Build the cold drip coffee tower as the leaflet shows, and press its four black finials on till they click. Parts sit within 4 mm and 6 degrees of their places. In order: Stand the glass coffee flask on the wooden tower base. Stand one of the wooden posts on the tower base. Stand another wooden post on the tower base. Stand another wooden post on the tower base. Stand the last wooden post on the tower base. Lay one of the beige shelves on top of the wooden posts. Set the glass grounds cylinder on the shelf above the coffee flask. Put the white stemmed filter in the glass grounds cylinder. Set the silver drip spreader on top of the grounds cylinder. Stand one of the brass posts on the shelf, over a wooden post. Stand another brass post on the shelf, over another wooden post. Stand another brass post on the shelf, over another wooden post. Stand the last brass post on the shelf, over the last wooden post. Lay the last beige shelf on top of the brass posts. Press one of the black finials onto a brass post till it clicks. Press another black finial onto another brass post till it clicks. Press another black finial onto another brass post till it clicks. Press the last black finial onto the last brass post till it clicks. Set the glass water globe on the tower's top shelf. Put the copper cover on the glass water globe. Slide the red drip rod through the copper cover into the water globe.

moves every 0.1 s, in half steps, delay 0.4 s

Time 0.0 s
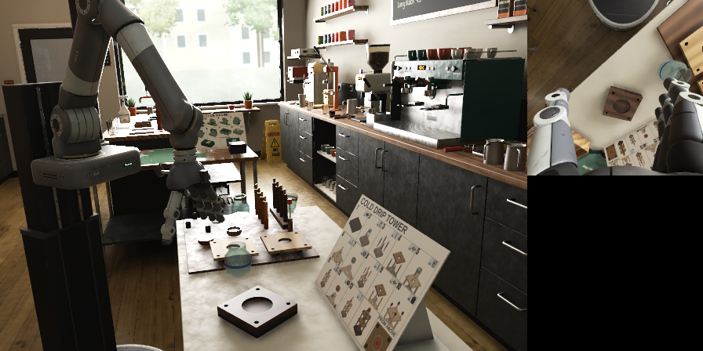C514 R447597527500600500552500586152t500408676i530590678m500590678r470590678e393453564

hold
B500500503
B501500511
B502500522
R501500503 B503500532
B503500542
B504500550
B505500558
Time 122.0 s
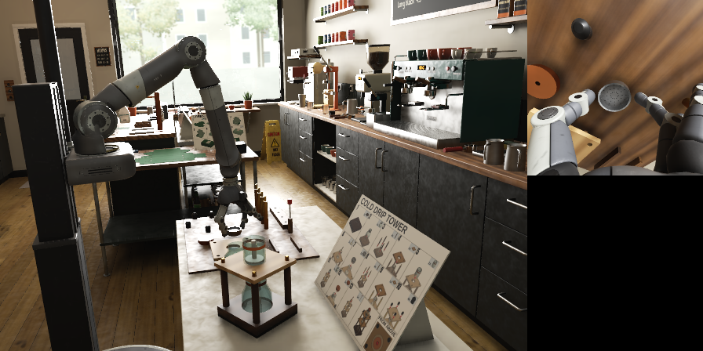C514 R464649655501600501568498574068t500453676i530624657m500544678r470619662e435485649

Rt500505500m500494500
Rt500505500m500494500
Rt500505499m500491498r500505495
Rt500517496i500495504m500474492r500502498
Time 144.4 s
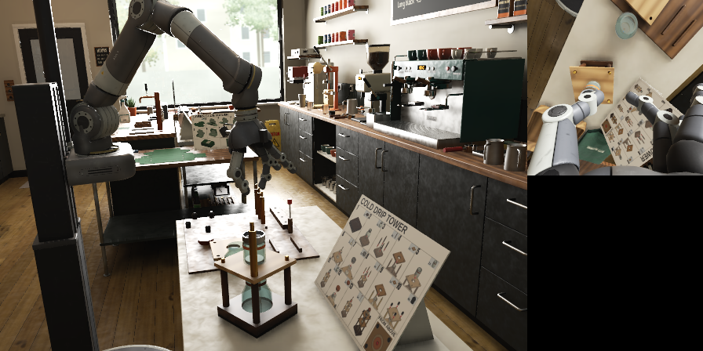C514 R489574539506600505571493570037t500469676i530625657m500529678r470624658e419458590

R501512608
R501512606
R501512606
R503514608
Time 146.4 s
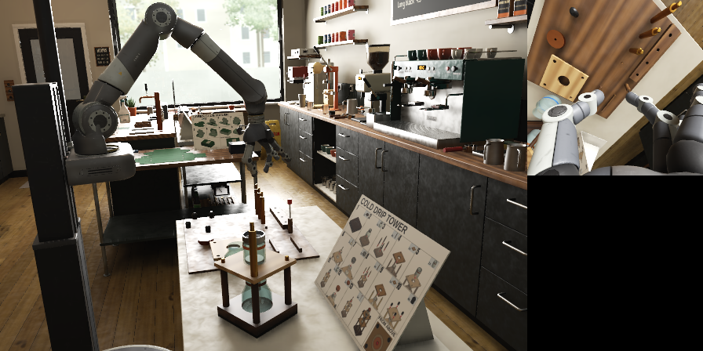C514 R492592658503600503571496570037t500469676i530625657m500529678r470624658e415459640

R500558532e519536525
R501550511
R500536500
R501522498
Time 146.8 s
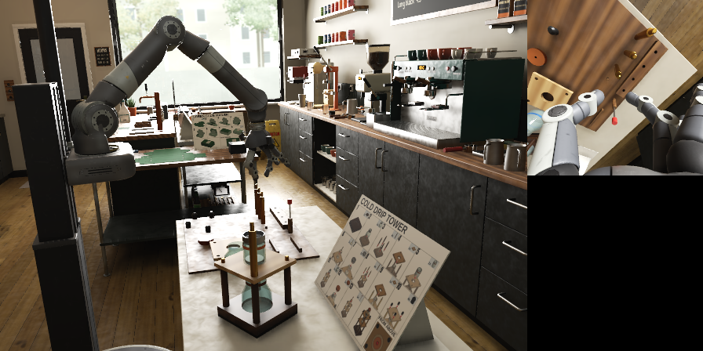C514 R492603677503600502571497570037t500469676i530625657m500529678r470624658e418468652

R501510498
hold
hold
hold
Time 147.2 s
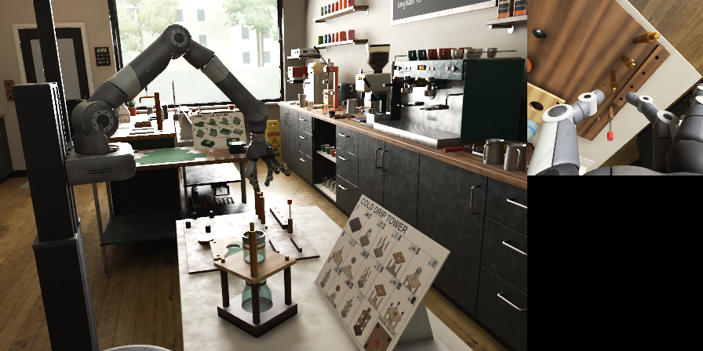C514 R492613680503600502571496570037t500469676i530625657m500529678r470624658e422475656

R500500500
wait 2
R498524499
R498548499
R500556500
R500550500t500505500m500495500
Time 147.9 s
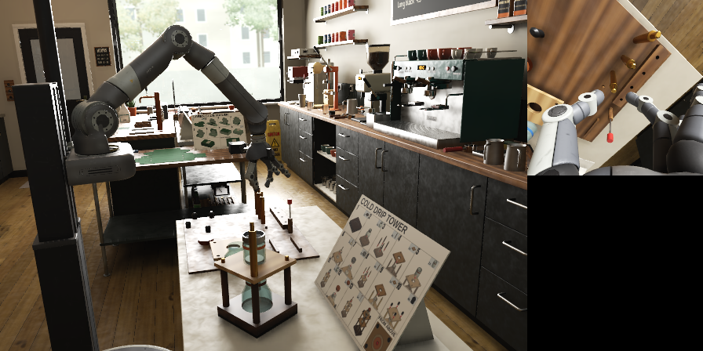C514 R493613680503600503571496570037t500469676i530625657m500529678r470624658e423476656

R498536499m500494500
R498522499t500505500m500494500
R500510500t500505500m500494500
Rt500505500m500494500
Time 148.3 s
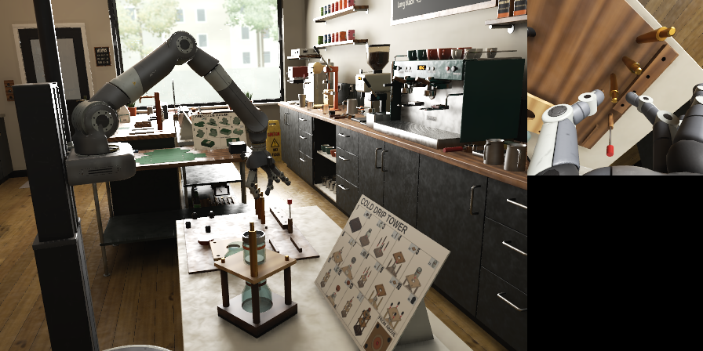C514 R492623680503600503571496570037t500469676i530625657m500529678r470624658e426480658

Rt500505500m500494500
Rt500505500m500494500
Rt500505500m500494500
Rt500501500m500498499
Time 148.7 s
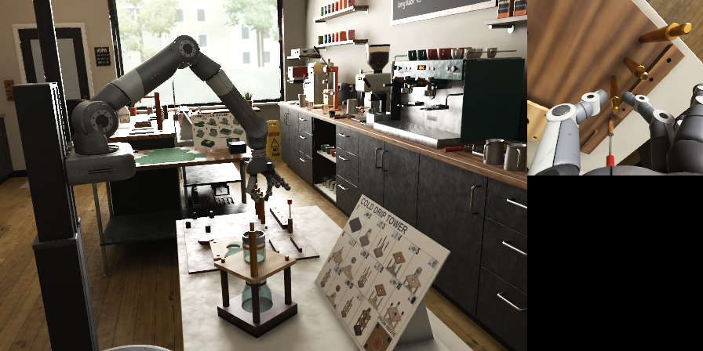C514 R492627680503600503571496570023t500475676i530625657m500521678r470624658e428484658

Rt500511496i500497503m500482492r500499501
Rt500521490i500493506m500467482r500495504
Rt500529485i500493506m500457473r500491507
Ri500492506m500458474r500492506
Rt500528486i500492506r500492506
